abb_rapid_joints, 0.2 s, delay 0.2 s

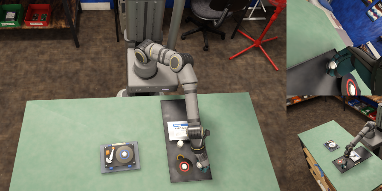R joints -44 54 -35 73 55 27 -34, 623 240 19, 2 1 -100, 93 37 3, 26, tips 13 19 105, 17 57 105, 3 59 105. Torso joints 521. Base. Camera 899 -91 1190, -50 5 -87, 5 100 3
MoveAbsJ [-43.6,54.2,-35.3,73.0,55.2,27.2,-34.1], vmax, fine, tool0;
g_MoveTo 26.2;
Set_thumb [12.7,18.9,104.5];
Set_index [17.3,56.8,105.4];
Set_middle [3.1,58.6,105.3];
Set_torso [520.7];
Set_base [0.0,0.0,0.0];

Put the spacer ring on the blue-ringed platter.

MoveAbsJ [-44.5,52.6,-37.1,72.6,53.4,29.5,-32.0], vmax, fine, tool0;
g_MoveTo 11.7;
Set_thumb [13.3,28.1,102.7];
Set_index [17.0,50.0,103.7];
Set_middle [3.3,55.9,104.5];
Set_base [0.0,-0.1,0.0];
